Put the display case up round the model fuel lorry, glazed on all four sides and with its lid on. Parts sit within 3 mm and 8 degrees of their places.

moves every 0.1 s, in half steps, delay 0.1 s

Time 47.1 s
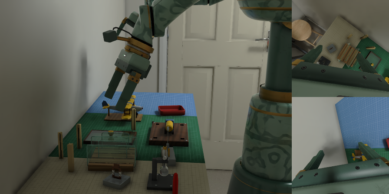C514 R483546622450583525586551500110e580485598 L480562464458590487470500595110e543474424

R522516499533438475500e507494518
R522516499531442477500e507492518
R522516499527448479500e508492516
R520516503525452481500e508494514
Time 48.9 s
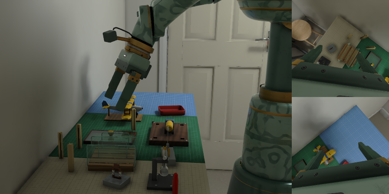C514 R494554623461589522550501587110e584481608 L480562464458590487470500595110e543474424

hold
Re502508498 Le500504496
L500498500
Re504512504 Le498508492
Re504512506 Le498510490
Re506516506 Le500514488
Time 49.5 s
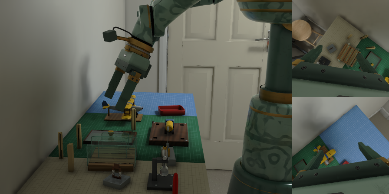C514 R494554623461589522550501586110e585483608 L480562464458590487469500595110e542475422

Re506516506 Le500514488
Re506518506 Le498514488
R502498498e506520506 Le498516488
Re504520506 Le498518488
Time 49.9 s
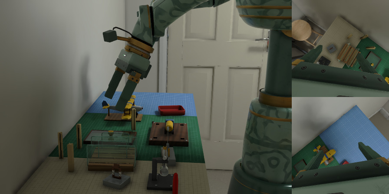C514 R494554623460589522550501587110e586487609 L480561464458590487470500595110e542479420

Re504522508 Le498520486
Re504524508 Le498520486
Re504528508 Le498522486
Re504528508 Le496524486
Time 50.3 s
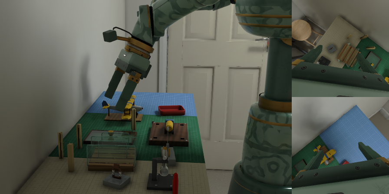C514 R494554623461589522550501586110e587491611 L480561464458590487470499595110e542482418

Re504530510 Le496526484
Re502532510 Le496526486
Re502532510 L500498500e496528486
Re500534510 Le496528486
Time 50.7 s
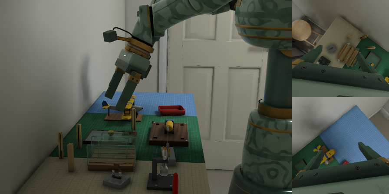C514 R494554623460589522550501586110e588497613 L480561464458590487470500595110e541487415

Re500534510 Le494530486
Re500536510 Le494530488
Re498536510 Le494530488
Re496536510 Le494530488
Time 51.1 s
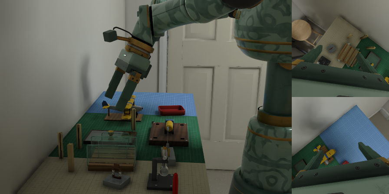C514 R494554623460589522550501587110e588505615 L480561464458590487470500595110e541493412

Re496534510 Le492530490
Re496534510 Le492530492
Re494534510 Le492530492
Re494534510 Le492530492
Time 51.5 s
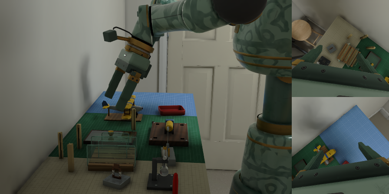C514 R494554623460589522550501587110e587514617 L480561464458590487470500595110e539501409

Re492534510 Le492530492
R502500500e492534510 Le490530494
Re490534510 Le490530494
Re488534510 L500500500e488530494
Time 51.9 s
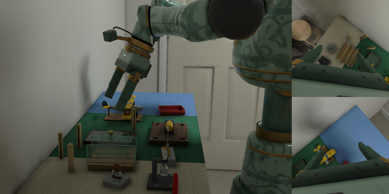C514 R494554623460589522550501587110e586519619 L480561464458590487470500595110e537506407

Re486534510 Le488530494
Re486532510 Le488530496
Re486530510 Le488528496
Re486528512 Le486526496
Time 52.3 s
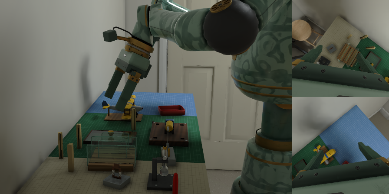C514 R494554623460589522550500587110e583528622 L480561464458590487470500595110e534514405

Re484528512 Le486526496
R502500500e484528512 Le484528498
Re484526514 L498498500e484526498
Re484524514 Le484524498
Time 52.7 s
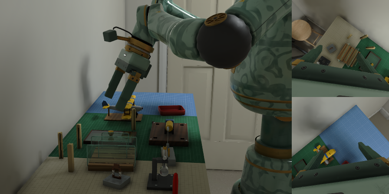C514 R494554623460589523550501587110e580534624 L480561463458590487470500595110e531520405

Re484522514 Le484522498
Re484520516 Le482522497
Re483518518 Le482522497
R502500500e483516520 Le480520497
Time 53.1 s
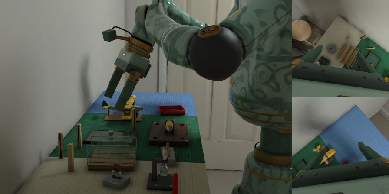C514 R494554623460589522550501587110e577539628 L480561464458590487470500595110e528525404

R502500500500500498500e483514522 Le480518497
Re483510522 Le480516497
Re485508522 L500500500e480514497
Re487508522 Le478512497
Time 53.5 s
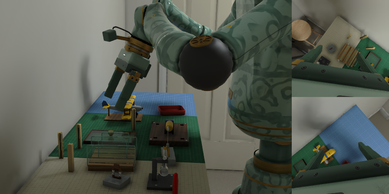C514 R494554623461589523550500587110e574541632 L480561463458590487470500595110e523528403

Re489504520 Le480510497
R500502500e491502518 Le484508498
Re494502514 Le486506498
Re494502512 L500502500e488504498
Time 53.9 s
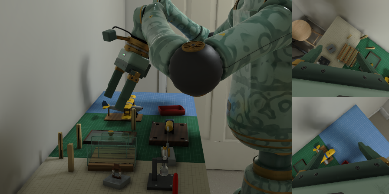C514 R494554623461589523550500587110e572542635 L480561464458590487470500595110e520530403

R502500500e496502512 Le488504498
Re496502510 Le490504498
Re496500508 Le492504498
Re496500508 Le492502498
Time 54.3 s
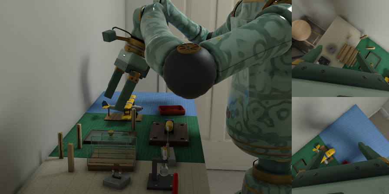C514 R494554623461589523550500587110e571542638 L480561464458590487470500595110e518530402

R502500500500502500500 L502500500502498500500
R500502500e496502504 Le494502500
Re496502504 L502500500500500500500
hold
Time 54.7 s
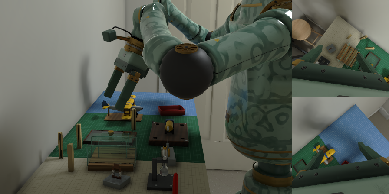C514 R494554623461589523550500586110e570542640 L480561464458590487469499595110e516531402

L500500500
hold
R502500498
hold
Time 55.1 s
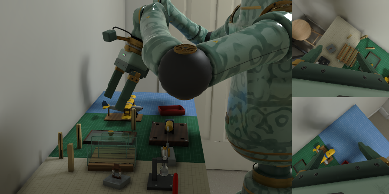C514 R494554623461589523551500586110e570542640 L480561463458590487469500595110e516531402

hold
hold
L484510504500508500460
L466524507500518500460
L448538510500526498460
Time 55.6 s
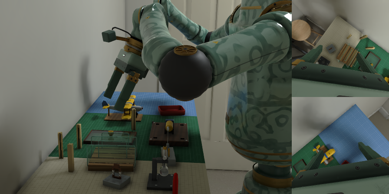C514 R494554623461589523550500586110e570542640 L477563464458590489473500596081e517535403

L434546512500532498466
L426552514500538500500
L426552514500540500500
L426552514500538500500
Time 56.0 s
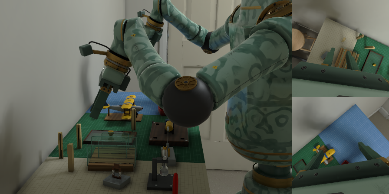C514 R494554623461589523550500586110e570542640 L463573467458591499497500600036e519550409

L432552514500534502500
L454552509500524502500
L480546503500512502500
L496526500
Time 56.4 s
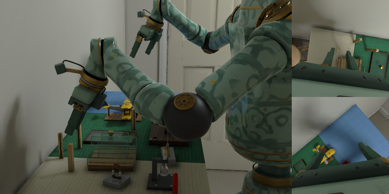C514 R494554623461589523550500586110e570542640 L452583469459591507517500599036e520555413

L500508500
hold
hold
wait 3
L500514498
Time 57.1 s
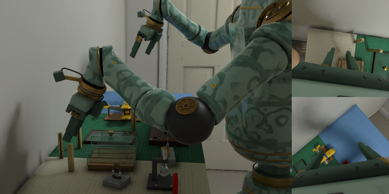C514 R494554622461589523550500586110e570542640 L451586469458591508519500598036e521556413

L498530496
L498536498e512522504
L498534500
L500530500
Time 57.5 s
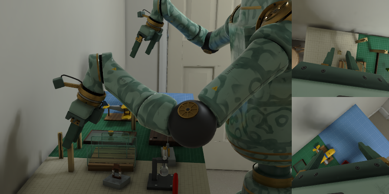C514 R494554622461589523550500586110e570542640 L450592469458591508519500598036e523560414

L502524500
L502516500
hold
hold
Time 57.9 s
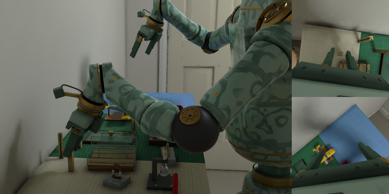C514 R494554622461589523550500586110e570542640 L450597469458591508519500598036e524561414

L500498500500500502464
hold
hold
hold
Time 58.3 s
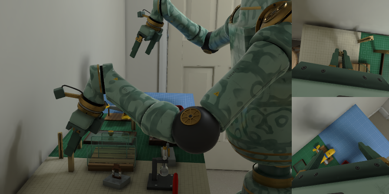C514 R494554623461589523550500586110e570542640 L450597469458590508519500598011e524561414

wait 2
L502476500
L502450500
L500422500
L502404502500502498500
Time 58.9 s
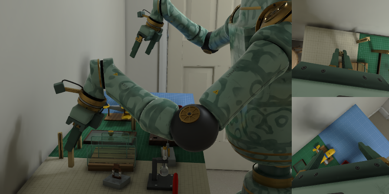C514 R494554622461589523550500586110e570542640 L451590469457590508519500598011e521557413

L514404514500512498500
L529418529500522500500
L543444539500532500500
L549472548500536498500
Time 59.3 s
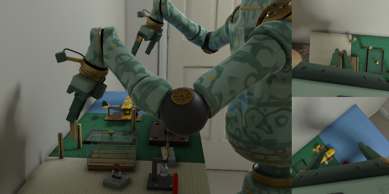C514 R494554623461589523550500586110e570542640 L455571473458590513529500596011e517550412

L551490550500538498500e500508508
L552496552500540498500
L555500550500540498500
L555500550500538500500
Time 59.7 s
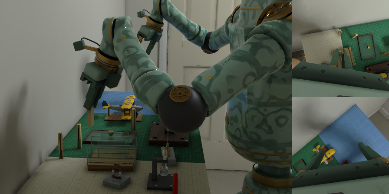C514 R494554623461589523550500586110e570542640 L466569484464590523555500583011e517551414

L553500550502538500500
L553500550502540498500
L555500550500540498500
L555500548500538500500
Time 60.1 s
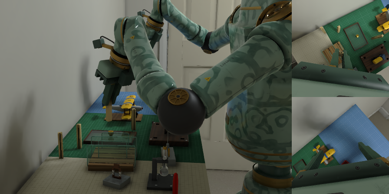C514 R494554622461589523550500586110e570542640 L477569494473590533577500564011e516553417

L555498548500538500500e495514526
L553500548500538498500
L553500548500538498500
L555498548502538498500
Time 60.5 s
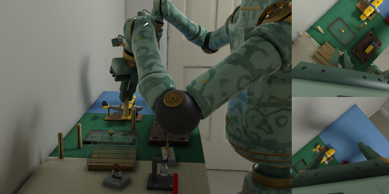C514 R494554622461589523550500586110e570542640 L488569504483591539592500540011e515555423

L557498546502538500500
L555500546500538500500
L553502546500538498500
L551508544500536498500
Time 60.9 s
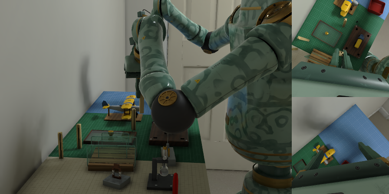C514 R494554622461589523550500586110e570542640 L500569514495590542599500512011e513556431

L545528535500530500500e513532536
L533548527500524500500
L518558513
L506560502502504500500
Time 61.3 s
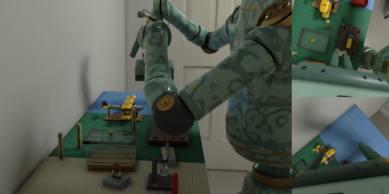C514 R494554623461589523550500586110e570542640 L508575521504590542600499493011e516562436

L502558498
L502548500500500500500
L500528500
hold
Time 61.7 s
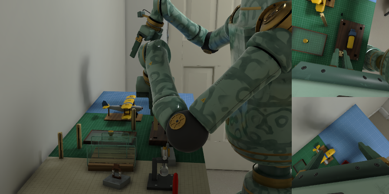C514 R494554622461589523550500586110e570542640 L509588522505590543600499491011e524571436

hold
hold
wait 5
L502500498
L502504498e510508500
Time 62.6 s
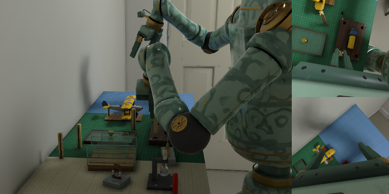C514 R494554623461589523550500586110e570542640 L508588521505590543600499491011e524571435

L500508496
L500510496
L500510496
L500510498502500500500
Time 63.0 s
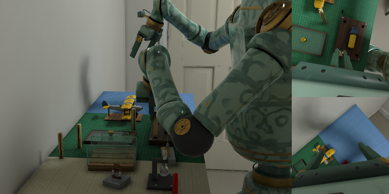C514 R494554623461589523550500586110e570542640 L508590521505590543600499491011e526572435

L500510498
L500510498
L500510500
L502510500
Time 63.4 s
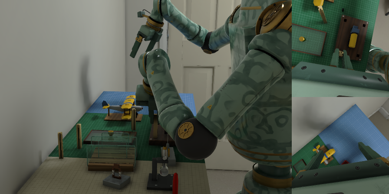C514 R494554622461589523550500586110e570542640 L508592520505590544600499491011e527574435

L502510500
L502510498
L502510500
L502510500
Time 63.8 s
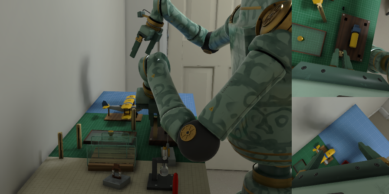C514 R494554623461589523550500586110e570542640 L508594520504590544600500491011e529575435

L502506500
hold
hold
L502500498500500500517
hold
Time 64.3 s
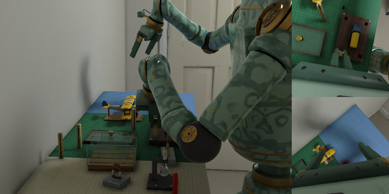C514 R494554623461589523550500586110e570542640 L508595521504590544600500491011e529575435

L500500500
hold
hold
hold
